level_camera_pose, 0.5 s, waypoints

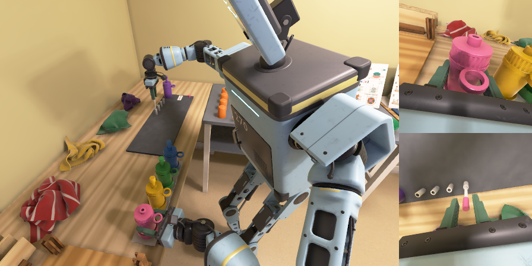R -277 573 1105, 0 100 1, -11 1 -99, 28. L -178 647 348, -93 17 31, 32 1 95, 57. Base. Camera 718, 0 61 79, 100 -1 0
R431643526500600501489501401028 L455662337407517531532501595057 B500500500

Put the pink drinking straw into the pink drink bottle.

R431643526500600500489500401009 L455662337406517531532501595048
